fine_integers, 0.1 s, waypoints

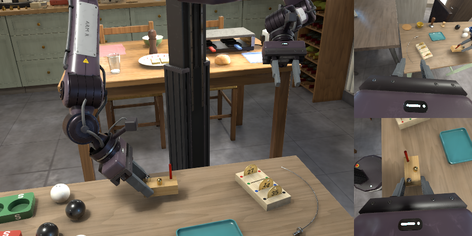R 332 -574 841, 37 49 -79, 80 -60 0, 40. L 433 -161 1010, 55 -59 -59, -73 -68 0, 40. Camera 880 -962 1331, -67 60 -43, 68 73 -4
33185,-57435,84066,-24408,-12244,-8338,3956,43277,-16056,100956,23056,-10020,11716,4005

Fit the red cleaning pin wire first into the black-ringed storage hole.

33177,-57519,82137,-24492,-12172,-8211,2966,43302,-16045,100943,22992,-9996,11870,4005
